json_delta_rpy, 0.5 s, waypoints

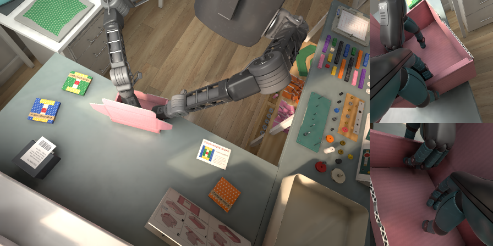R 539 -139 797, 2 0 -100, 51 86 1, 30, tips 14 24 124, 21 68 125, 4 69 125, -13 70 121. L 491 -24 817, -7 17 -98, -37 91 18, 4, tips 16 -36 123, 21 -54 123, 5 -56 123, -12 -59 120. Base. Camera 831 167 1814, -36 -8 -93, -53 84 13

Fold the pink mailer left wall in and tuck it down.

{"right": {"position": {"x": -3.8, "y": -0.2, "z": -7.8}, "rotation": {"roll": 0.2, "pitch": 0.2, "yaw": 0.2}, "grip": 0.28, "thumb": {"thumb_x": 1.9, "thumb_y": 3.2, "thumb_z": 0.2}, "index": {"index_x": 0.0, "index_y": 0.7, "index_z": 0.1}, "middle": {"middle_x": 0.0, "middle_y": -0.5, "middle_z": 0.2}, "ring": {"ring_x": 0.0, "ring_y": 0.1, "ring_z": 0.0}}, "left": {"position": {"x": -2.0, "y": -0.2, "z": -17.8}, "rotation": {"roll": 0.9, "pitch": 0.4, "yaw": 0.0}, "grip": 0.00, "thumb": {"thumb_x": 3.9, "thumb_y": -30.4, "thumb_z": -14.7}, "index": {"index_x": -0.9, "index_y": 10.1, "index_z": -4.6}, "middle": {"middle_x": 0.0, "middle_y": 3.7, "middle_z": -0.9}, "ring": {"ring_x": 0.0, "ring_y": 1.7, "ring_z": 0.0}}, "base": {"forward": 0.2, "left": 0.0, "turn_left": 0.0}}
